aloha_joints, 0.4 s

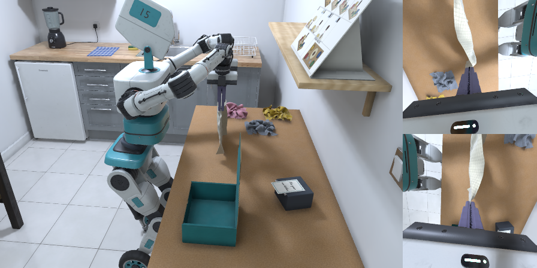R joints 121 25 -92 92 119 -100 -24, 421 -89 1088, 0 0 -100, 100 5 0, 2. L joints 118 32 -87 96 116 -104 -19, 414 125 1087, 0 0 -100, -100 -4 0, 2. Torso joints 311. Base. Camera 515 -1454 1673, -12 88 -47, 99 14 0
[2.057, 0.551, -1.522, 1.680, 2.028, -1.819, -0.331, 0.02, 2.113, 0.445, -1.604, 1.606, 2.072, -1.745, -0.418, 0.02, 0.311, 0.000, 0.000, 0.000]

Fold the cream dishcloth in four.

[2.106, 0.520, -1.541, 1.644, 2.068, -1.823, -0.342, 0.00, 2.136, 0.464, -1.593, 1.597, 2.092, -1.782, -0.417, 0.00, 0.311, 0.000, 0.000, 0.000]
